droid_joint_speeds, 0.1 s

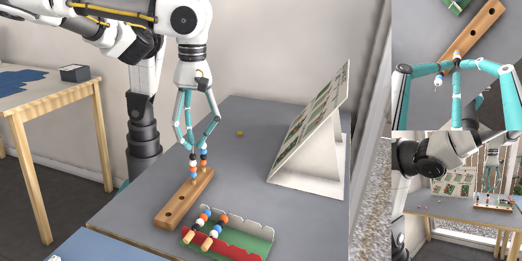R joints 51 123 -46 117 -68 81 7, 305 -494 939, 0 1 -100, -100 9 0, 13, tips 0 -13 200, 11 6 199, -11 6 200. Torso joints 236. Base. Camera 421 -1143 1283, -15 89 -43, 99 16 0

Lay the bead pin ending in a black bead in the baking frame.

[0.00, 0.00, 0.00, 0.00, 0.00, 0.00, 0.00, 0.92, 0.000, 0.000, 0.000, 0.000, 0.000, 0.000, 0.000, 0.000, 0.000, 0.000, 0.000, 0.000, 0.00]
